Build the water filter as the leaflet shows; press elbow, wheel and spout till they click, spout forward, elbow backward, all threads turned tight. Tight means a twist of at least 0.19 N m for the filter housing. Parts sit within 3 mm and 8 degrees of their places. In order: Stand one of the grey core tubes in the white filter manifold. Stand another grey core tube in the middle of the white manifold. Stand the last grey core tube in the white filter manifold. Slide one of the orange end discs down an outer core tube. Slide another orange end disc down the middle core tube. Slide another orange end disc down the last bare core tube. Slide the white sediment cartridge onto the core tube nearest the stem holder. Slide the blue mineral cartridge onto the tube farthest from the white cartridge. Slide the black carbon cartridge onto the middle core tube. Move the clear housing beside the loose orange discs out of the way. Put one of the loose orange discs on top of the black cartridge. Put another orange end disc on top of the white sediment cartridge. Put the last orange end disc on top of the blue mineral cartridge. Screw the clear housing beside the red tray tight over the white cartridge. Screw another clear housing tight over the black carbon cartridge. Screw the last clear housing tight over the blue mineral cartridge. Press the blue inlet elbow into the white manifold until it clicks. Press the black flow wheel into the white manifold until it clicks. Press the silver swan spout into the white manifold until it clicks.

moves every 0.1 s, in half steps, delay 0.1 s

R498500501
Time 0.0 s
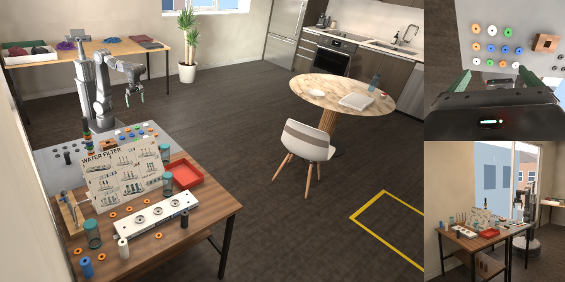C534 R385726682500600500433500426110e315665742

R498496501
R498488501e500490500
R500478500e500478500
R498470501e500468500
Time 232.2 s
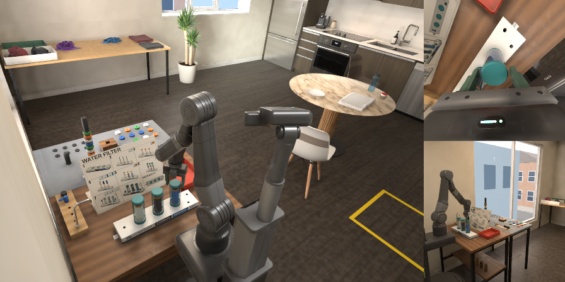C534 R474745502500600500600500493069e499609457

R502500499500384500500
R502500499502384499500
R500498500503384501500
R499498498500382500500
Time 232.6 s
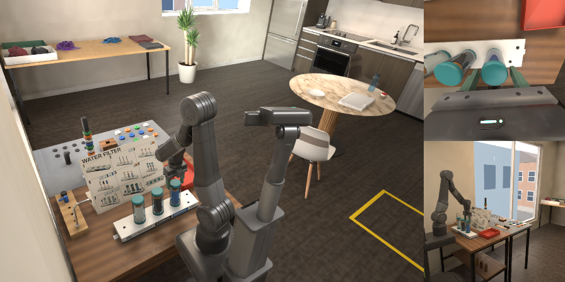C534 R474745502500600500570500572069e499609457

R502500499500382500500
R502500499500384500500
R502500499500384500500
R500498500500384500500
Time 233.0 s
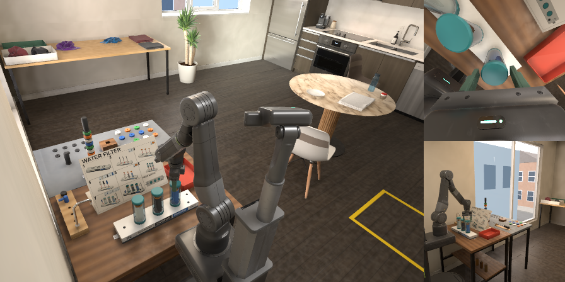C534 R474745502500600500490500599069e499609457

R500500500502384499500
R500500500502386499478
R501500497500406500500
R502498499500438500500
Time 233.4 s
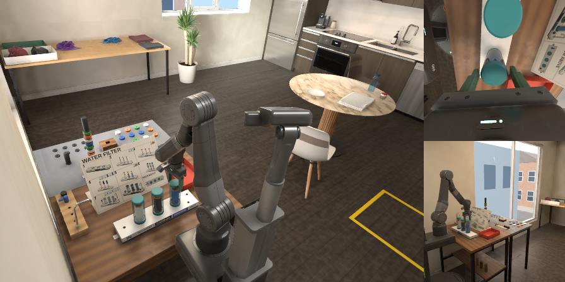C534 R474745502500600500419500558069e499610457

R502498499500490500500
R500500500500538500500
R500500500500578500500
R500500500500604500500
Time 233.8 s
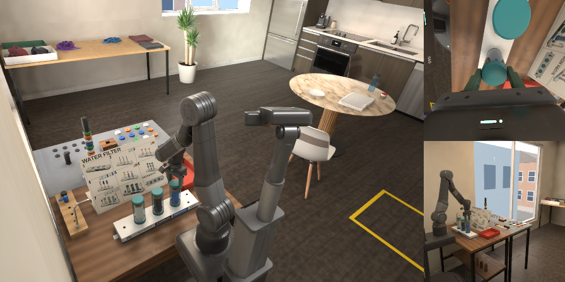C534 R474744502500600500421500561057e499609456

R502500499500616500500
R502500499501618502500
R502500499501616502500
R502500499501616502500
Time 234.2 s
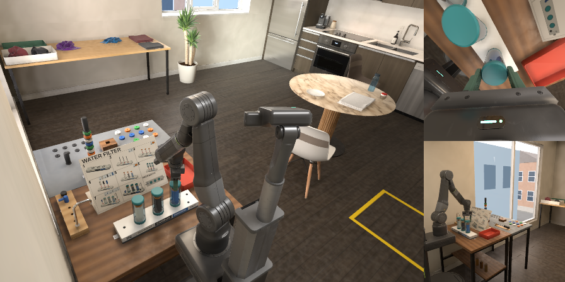C534 R474745502500600500494500600057e499610457

R501500497501618502500
R501500497500618500500
R501500497500616500500
R501500497500616500500
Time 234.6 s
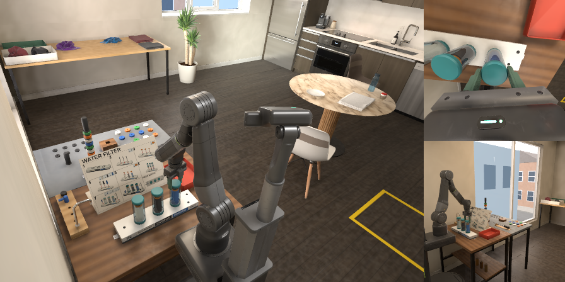C534 R474745502500600500573500569057e499610457

R501500497500618500500
R501500497500618500500
R501500497500616500500
R501500497500616500500
